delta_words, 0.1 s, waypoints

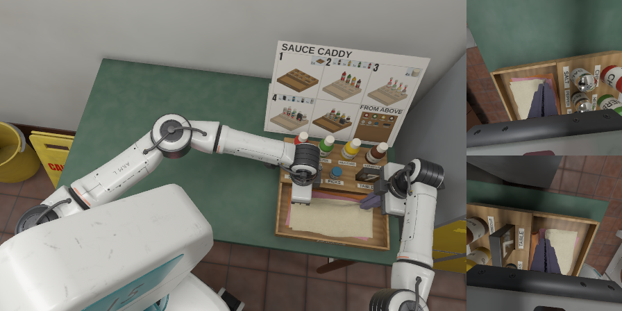R 396 967 264, -14 99 0, -14 -2 -99, 2. L 207 969 290, 13 99 -3, 15 1 99, 2. Base. Camera 1838, 1 92 40, 100 -1 0

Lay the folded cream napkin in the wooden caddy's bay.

R right 1 away 4 ccw 1 open 2 L away 4 ccw 1 open 1 B500500500
